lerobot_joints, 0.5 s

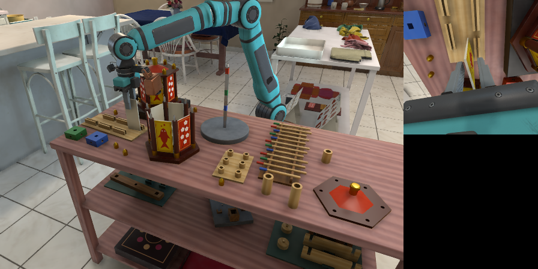R joints 36 20 82 0 78 -127, 708 -467 882, 0 0 -100, -100 -2 0, 26. Camera 1522 172 1336, -79 -33 -51, -38 93 0
{"j1.pos": 35.8, "j2.pos": 20.3, "j3.pos": 82.0, "j4.pos": -0.2, "j5.pos": 77.5, "j6.pos": -127.0, "grip.pos": 24}

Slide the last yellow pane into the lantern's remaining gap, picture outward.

{"j1.pos": 35.7, "j2.pos": 20.3, "j3.pos": 82.0, "j4.pos": -0.1, "j5.pos": 77.4, "j6.pos": -127.0, "grip.pos": 0}
